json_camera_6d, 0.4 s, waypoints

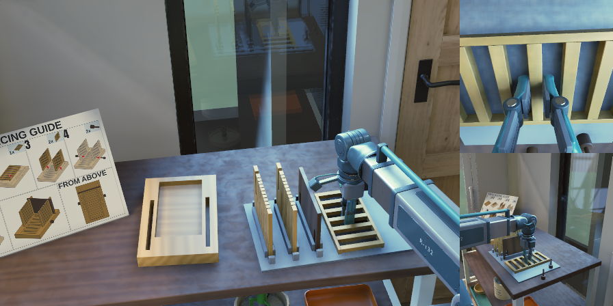R 308 166 1789, 4 82 58, -16 -56 81, 14. Base. Camera 1208, -4 -82 -58
{"arm": {"position": [0.308, 0.166, 1.789], "rotation": [-0.986, 0.128, -0.110, -0.164, -0.563, 0.810], "gripper": 0.014}, "base": [0.000, 0.000, 0.000]}

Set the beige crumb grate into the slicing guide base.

{"arm": {"position": [0.308, 0.161, 1.786], "rotation": [-0.986, 0.128, -0.110, -0.163, -0.563, 0.810], "gripper": 0.000}, "base": [0.000, 0.000, 0.000]}
